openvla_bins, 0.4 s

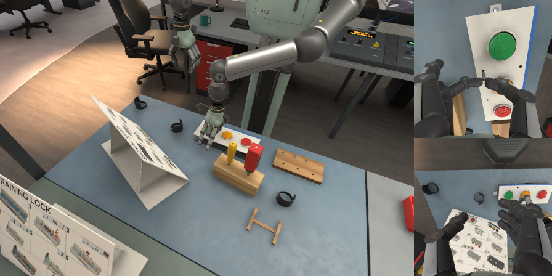R -93 -298 881, -2 68 73, 92 29 -25, 56, tips 0 -38 145, 23 36 147, 0 36 147, -23 36 146. L 35 -17 951, -3 68 74, 61 -57 55, 3, tips 0 12 129, 23 -78 145, 0 -8 130, -23 -84 143. Base. Camera 759, 2 -68 -73

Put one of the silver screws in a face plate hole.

128 128 128 128 128 128 113 128 128 128 128 128 128 128 128 128 128 128 128 129 134 133 128 128 128 0 128 128 128 128 128 128 128 128 128 128 128 128 128 128 128
